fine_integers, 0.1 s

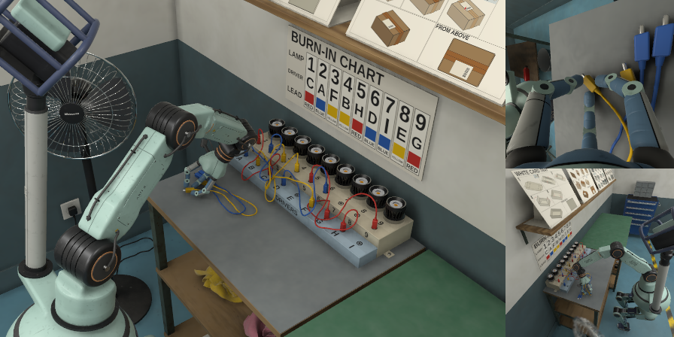R 411 252 19, -53 36 -77, 63 -43 -64, 22, tips 0 -20 146, 16 9 146, -17 9 146. Base. Camera -354 -1086 1161, 49 65 -57, 80 -60 0
41144,25219,1894,-22050,-11598,4278,2169,0,-1956,14631,1600,865,14637,-1654,892,14636,0,0,0

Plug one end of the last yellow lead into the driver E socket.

41139,25222,1399,-21995,-11568,4312,0,0,-856,14131,200,165,13837,-254,92,13836,10,0,0
